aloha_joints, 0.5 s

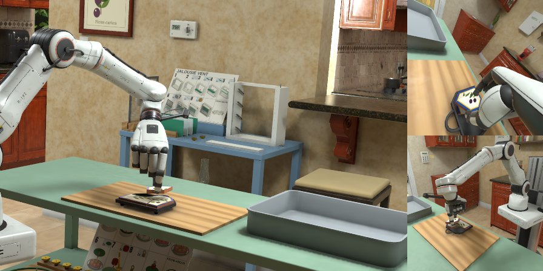R joints -8 36 80 -65 114 103, 618 -40 78, -1 -4 -100, -60 -80 4, 31, tips 21 30 177, 22 100 178, 9 65 89, -15 61 79, -31 60 72. Torso joints 463. Base. Camera -643 -1550 569, 68 71 -17, 73 -68 6
[-0.142, 0.629, 1.388, -1.131, 1.991, 1.802, 0.23, 0.021, 0.030, 0.177, 0.022, 0.100, 0.178, 0.009, 0.065, 0.089, -0.015, 0.061, 0.079, -0.031, 0.060, 0.072, 0.463, 0.000, 0.000, 0.000]

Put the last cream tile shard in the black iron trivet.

[-0.110, 0.804, 1.109, -1.087, 2.402, 1.968, 0.12, 0.022, 0.047, 0.173, 0.024, 0.083, 0.174, 0.009, 0.064, 0.089, -0.015, 0.061, 0.079, -0.030, 0.059, 0.073, 0.463, 0.000, 0.000, 0.000]
